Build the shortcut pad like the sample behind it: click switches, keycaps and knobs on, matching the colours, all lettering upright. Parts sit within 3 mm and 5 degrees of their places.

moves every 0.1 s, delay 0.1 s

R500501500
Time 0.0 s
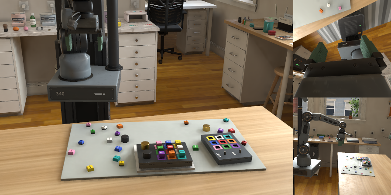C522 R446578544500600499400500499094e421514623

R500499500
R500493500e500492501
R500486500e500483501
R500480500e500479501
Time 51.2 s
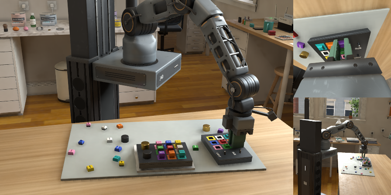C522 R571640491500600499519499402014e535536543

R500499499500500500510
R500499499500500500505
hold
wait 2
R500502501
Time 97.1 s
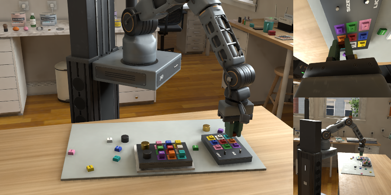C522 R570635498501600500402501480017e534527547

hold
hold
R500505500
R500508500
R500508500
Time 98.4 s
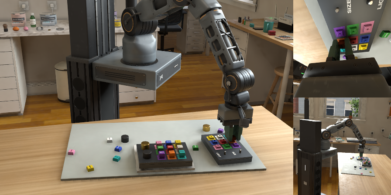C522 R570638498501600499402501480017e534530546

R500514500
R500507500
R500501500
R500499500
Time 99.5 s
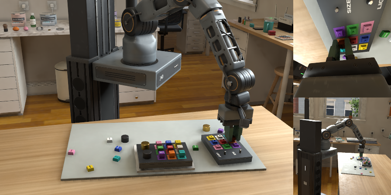C522 R570638498500600500402500480017e534530546

hold
R500501501
hold
hold
hold
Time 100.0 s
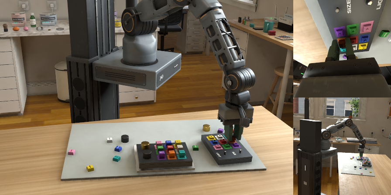C522 R570638498500600500402500480020e534529546

hold
R498493500
R494486500500500500510
R478486501
R460491503500501500500
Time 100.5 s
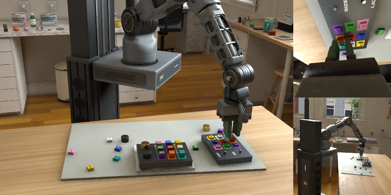C522 R566633499500600499402500480021e531524547

R447495503
R442498503
R441500504
R441501504
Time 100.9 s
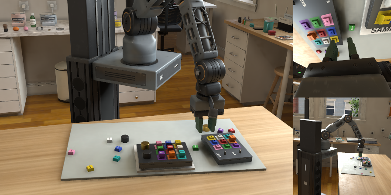C522 R541631500501600499402500481030e519516547

R441501504500501500500
R440501503
R440501503
R440501503
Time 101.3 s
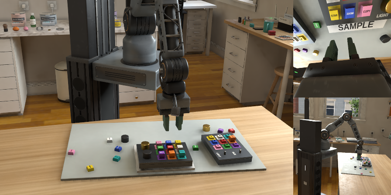C522 R515631502501600499402501482030e505511546

R440502504
R440502504500501501500
R440504503
R442507503
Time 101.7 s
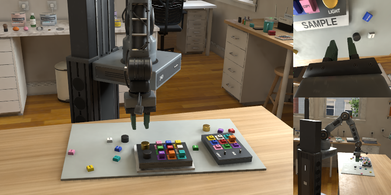C522 R488632504501600499401500483030e490510546

R449513502
R460517501
R475519501
R488517500
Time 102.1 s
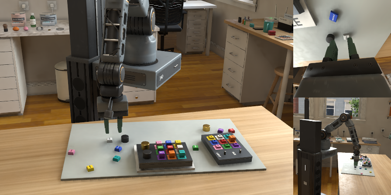C522 R470638505500600499401500483030e479514543

R496511500
R498506500
hold
hold
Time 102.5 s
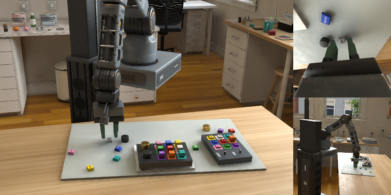C522 R469641506500600499401500483030e478516542

hold
R501508500
R501513499
R500513499
R500510500500501500500
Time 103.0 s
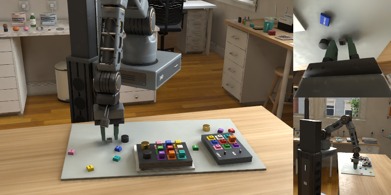C522 R469644505500600499401500483030e477519540

hold
R500502500
R500501500500500500470
hold
hold
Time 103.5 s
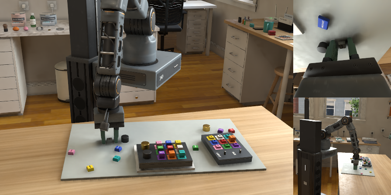C522 R469646505500600499401500484030e477520539

hold
hold
hold
hold
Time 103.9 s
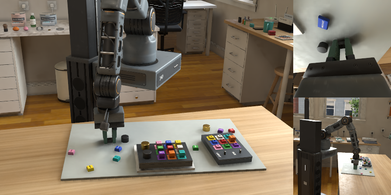C522 R469646505500600499401500484017e477520539

hold
R501492500
R505482500
R518475500
R533473499500499500500
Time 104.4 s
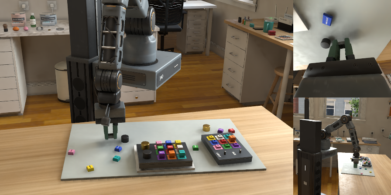C522 R473639505500600499401500484017e480515543

R548479500
R557488500
R562495500
R562499499
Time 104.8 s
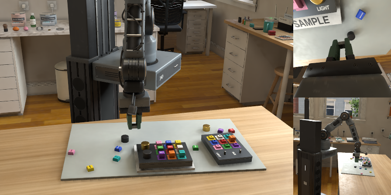C522 R497632505499600499401499483017e495509546

R562501499500499499500
R563502500
R563502500
R563502499
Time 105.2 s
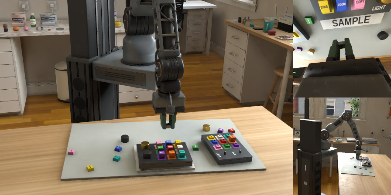C522 R524631505500600499402500482017e510511547

R563503499500499500500
R562503499
R556504499
R546506499
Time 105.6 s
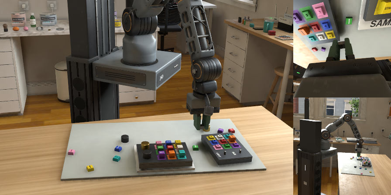C522 R551632505499600499402499481017e524517549

R532507499
R521508500500499499500
R510507500
R504505499
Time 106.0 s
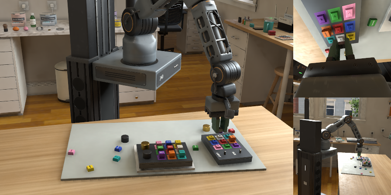C522 R561635504500600499402500480017e530521549

hold
R500501500
hold
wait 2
R500505500
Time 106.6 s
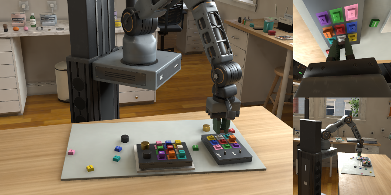C522 R561635504500600499402500480017e530521549

R500509500
R500509500500501500500
R500506500
R500505500
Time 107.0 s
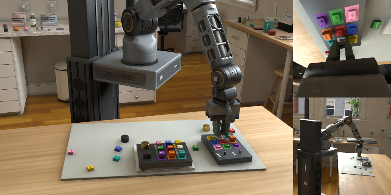C522 R561638504500600499402500481017e531523548

hold
hold
hold
R500508500
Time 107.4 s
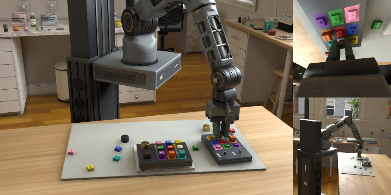C522 R561638504500600499402500481017e531524547

R500512500
R500513500
R500513500
R500507500
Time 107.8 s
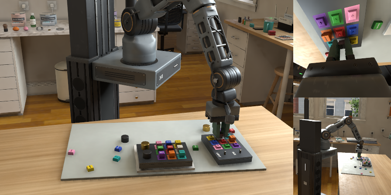C522 R561639504501600499402500481017e531524547

R500501500
R500499500
hold
hold
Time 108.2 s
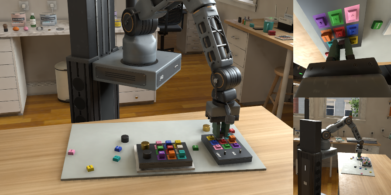C522 R561639504500600499402500481017e531524547

hold
hold
R500499500500500500510
R500499500500500500503
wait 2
R500500500
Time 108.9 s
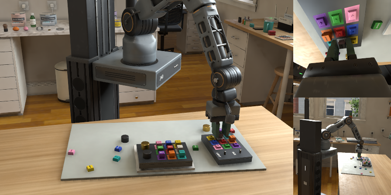C522 R561638504500600499402500481027e531523548

hold
hold
hold
R498493500500499500500
R494484499500498500510
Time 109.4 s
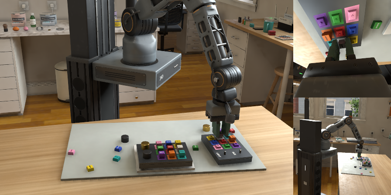C522 R561638504500600499402500481020e530522548

R480481497500493500500
R464484494500488500500
R451489491500484500500
R444494491500482500500
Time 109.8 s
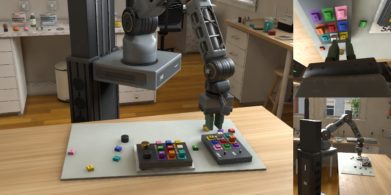C522 R550629502501600499405500468029e521515549

R442498491500481500500
R441500491500481501500
R441501491500481501500
R441501490500480500500
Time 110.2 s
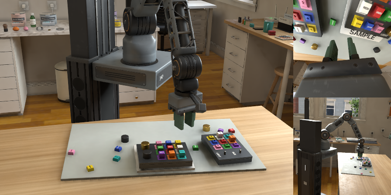C522 R524628499500600499418500442030e507511546

R441502490500480500500
R441504490500481501500
R441507490500481501500
R444511491500481501500
